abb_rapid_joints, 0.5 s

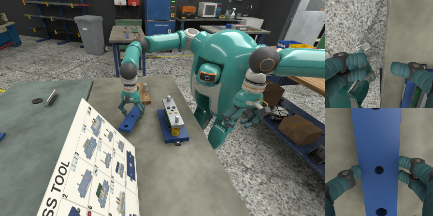R joints 92 39 -76 75 89 -85 -75, 544 -91 43, -1 0 -100, -66 75 0, 49, tips 0 -33 145, 12 33 147, -12 33 146. L joints 95 100 -72 126 -72 87 22, 348 329 177, 0 0 -100, 89 -45 0, 30, tips 0 24 130, 12 -23 131, -12 -23 131. Torso joints 470. Base. Camera 834 517 553, -51 -65 -57, -80 60 3
T_ROB_R: MoveAbsJ [92.2,38.6,-75.5,75.4,88.8,-85.0,-75.4], vmax, fine, tool0;
T_ROB_R: g_MoveTo 49.3;
T_ROB_R: Set_thumb [0.0,-33.1,144.8];
T_ROB_R: Set_index [11.5,33.3,146.7];
T_ROB_R: Set_middle [-11.5,33.2,146.3];
T_ROB_L: MoveAbsJ [94.7,99.9,-71.8,126.3,-71.9,87.4,21.6], vmax, fine, tool0;
T_ROB_L: g_MoveTo 30.0;
T_ROB_L: Set_thumb [0.0,23.9,129.7];
T_ROB_L: Set_index [11.5,-23.1,130.8];
T_ROB_L: Set_middle [-11.5,-23.3,131.1];
Set_torso [470.5];
Set_base [0.0,0.0,0.0];

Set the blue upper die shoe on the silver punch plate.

T_ROB_R: MoveAbsJ [97.9,32.7,-73.6,68.4,91.2,-90.0,-40.6], vmax, fine, tool0;
T_ROB_R: g_MoveTo 34.5;
T_ROB_R: Set_thumb [0.0,3.3,129.7];
T_ROB_R: Set_index [11.5,3.9,137.8];
T_ROB_R: Set_middle [-11.5,3.9,137.0];
T_ROB_L: MoveAbsJ [94.3,99.8,-72.1,126.4,-72.1,87.1,21.6], vmax, fine, tool0;
T_ROB_L: Set_thumb [0.0,24.4,129.7];
T_ROB_L: Set_index [11.5,-23.5,130.9];
T_ROB_L: Set_middle [-11.5,-23.9,131.0];
Set_torso [471.5];
Set_base [0.0,0.1,0.0];
